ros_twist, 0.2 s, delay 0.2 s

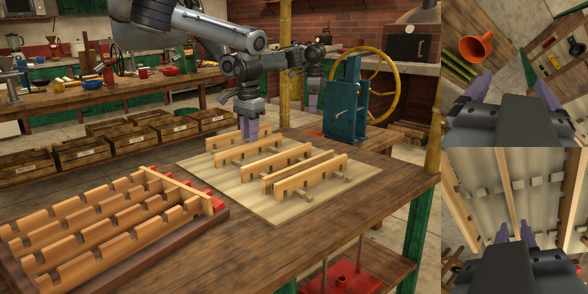R 436 -289 77, 0 0 -100, 80 -60 0, 28. L 607 117 68, 0 0 -100, 0 -100 0, 94. Base. Camera 661 -1262 435, -29 88 -36, 95 29 -6

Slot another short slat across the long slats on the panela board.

right_twist: {linear: {x: 0.001, y: -0.002, z: -0.033}, angular: {x: 0.00, y: 0.00, z: 0.00}}
right_gripper: {position: 0.028}
left_twist: {linear: {x: 0.000, y: 0.000, z: 0.000}, angular: {x: 0.00, y: 0.00, z: 0.00}}
left_gripper: {position: 0.094}
cmd_vel: {linear: {x: 0.000, y: 0.000}, angular: {z: 0.00}}
